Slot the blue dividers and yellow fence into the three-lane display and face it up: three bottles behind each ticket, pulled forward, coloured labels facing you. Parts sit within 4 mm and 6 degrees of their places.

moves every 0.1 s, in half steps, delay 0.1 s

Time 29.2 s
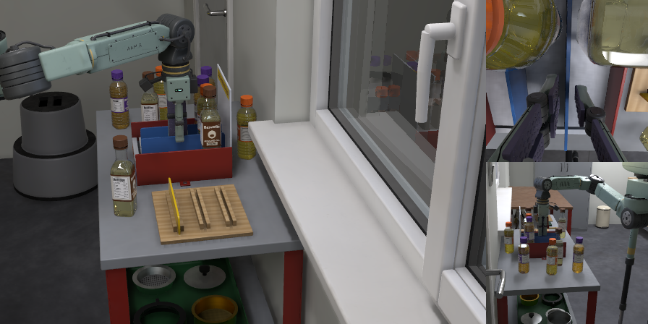C526 R464680664500600500521500402018e393624608

R502486471500438500500e491518487
R501500440500426500500e480530477
R501502411500418500500e467534470
R501508384500416500500e458538465
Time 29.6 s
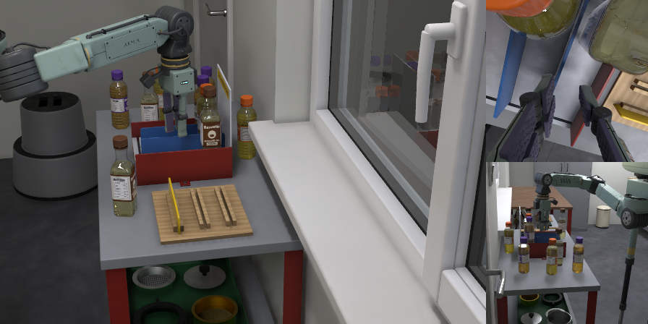C526 R464676658500600500558500418028e391626606

R503516370500414500500e458542467
R505526364498414499500e460540472
R503532363498416499500e464542475
R502532373498424499500e470534481
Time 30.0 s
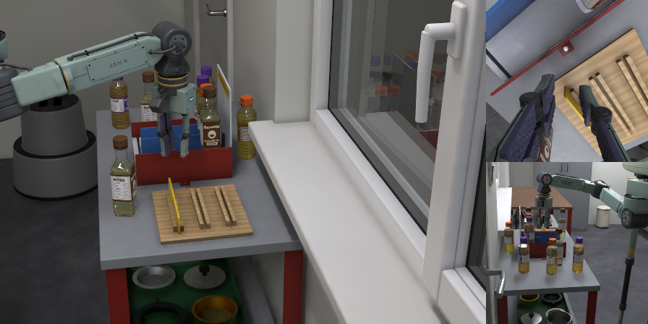C526 R465679632500600501594500465028e382635599

R502530388498434499500e475524486
R502522421498452499500
R501512452498470499500
R500506477498484499500
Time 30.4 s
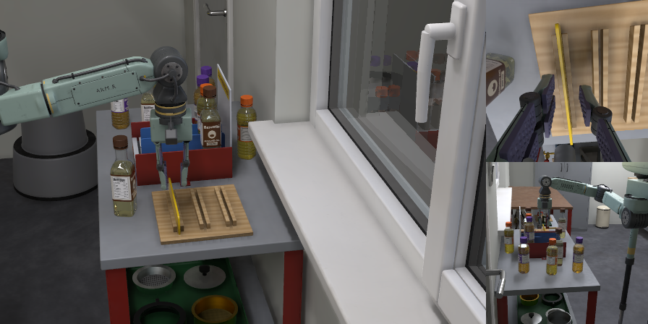C526 R465685610500600501599500511028e377641596

hold
hold
hold
hold
